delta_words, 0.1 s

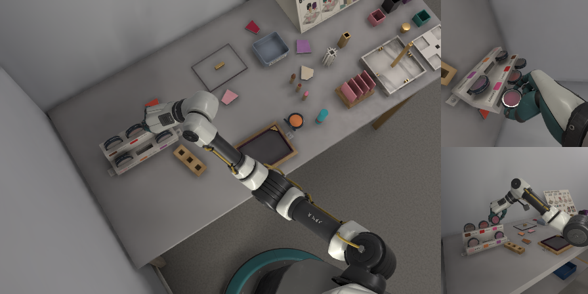R -161 1350 492, -32 79 51, -84 0 -53, 33, tips 16 14 124, 15 78 125, 6 45 63, -10 43 56, -22 41 51. Base. Camera 1485, 2 96 28, 100 -3 0

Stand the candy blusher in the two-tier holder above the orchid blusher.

R left 3 down 2 away 4 close 15t500516498i502486498m500500500r500500500l500500500
